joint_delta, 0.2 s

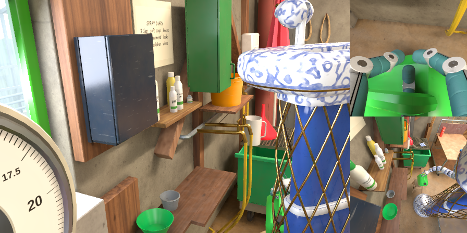R joints 15 -6 21 24 -86 23 -141, 431 -178 874, 34 71 -62, 50 -69 -52, 13, tips 0 -15 147, 12 7 147, -13 8 147. Torso joints 869. Camera -986 905 1921, 92 -28 -28, -31 -95 -5

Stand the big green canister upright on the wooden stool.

R478500492493484494491497t500500500i500500500m505496498
